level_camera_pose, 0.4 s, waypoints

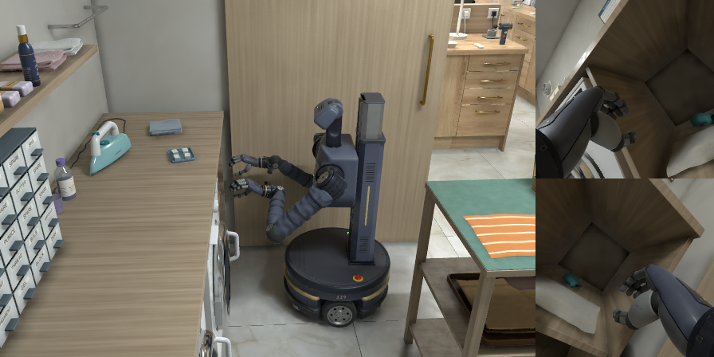R -189 1171 2391, -80 60 -4, -60 -80 -3, 34, tips 15 22 124, 21 71 125, 4 72 125, -13 72 122, -28 74 109. L -177 1173 2159, -91 36 -20, 35 93 8, 34, tips 15 -22 124, 21 -71 125, 4 -72 125, -12 -72 121, -28 -74 109. Base. Camera 1774, 0 45 89, 100 1 0
R453793848420560496440420497034t500500500i500500500m500500500r500500500l500500500 L456793790409536480535593508034t500500500i500500500m500500500r500500500l500500500 B500500500

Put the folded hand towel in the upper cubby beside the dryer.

done
